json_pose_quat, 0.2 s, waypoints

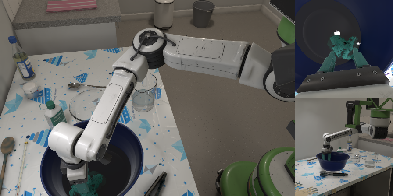R 896 7 86, 0 0 -100, 0 100 0, 56. Camera 759 392 820, -12 -69 -71, -99 17 1
{"arm": {"position": [0.896, 0.007, 0.086], "rotation": [0.002, 0.000, -1.000, 0.000], "gripper": 0.056}}

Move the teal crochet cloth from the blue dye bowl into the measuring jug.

{"arm": {"position": [0.896, 0.007, 0.053], "rotation": [0.000, 0.000, -1.000, 0.000]}}
